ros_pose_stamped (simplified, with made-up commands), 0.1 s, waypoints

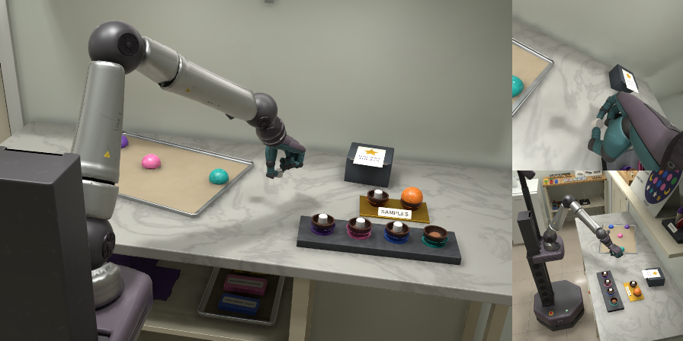R 550 -298 86, 0 0 -100, 87 -49 0, 7, tips 17 31 106, 18 61 108, 6 43 72, -10 41 63, -21 40 57. Base. Camera -783 -416 763, 89 12 -45, 15 -99 4
pose: {position: {x: 0.5499, y: -0.2982, z: 0.0863}, orientation: {x: -0.863, y: -0.505, z: 0.001, w: 0.002}}
gripper: {position: 0.0067}
thumb: {thumb_x: 0.0173, thumb_y: 0.0306, thumb_z: 0.1063}
index: {index_x: 0.0180, index_y: 0.0613, index_z: 0.1076}
middle: {middle_x: 0.0059, middle_y: 0.0431, middle_z: 0.0718}
ring: {ring_x: -0.0102, ring_y: 0.0405, ring_z: 0.0635}
little: {little_x: -0.0214, little_y: 0.0398, little_z: 0.0571}
base: {forward: 0.0000, left: 0.0000, turn_left: 0.000}

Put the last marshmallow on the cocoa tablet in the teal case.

pose: {position: {x: 0.5374, y: -0.3388, z: 0.0856}, orientation: {x: -0.858, y: -0.513, z: -0.001, w: -0.002}}
gripper: {position: 0.0057}
thumb: {thumb_x: 0.0173, thumb_y: 0.0310, thumb_z: 0.1055}
index: {index_x: 0.0179, index_y: 0.0600, index_z: 0.1070}
middle: {middle_x: 0.0058, middle_y: 0.0432, middle_z: 0.0717}
ring: {ring_x: -0.0103, ring_y: 0.0406, ring_z: 0.0639}
little: {little_x: -0.0211, little_y: 0.0399, little_z: 0.0571}
base: {forward: -0.0005, left: 0.0006, turn_left: 0.001}
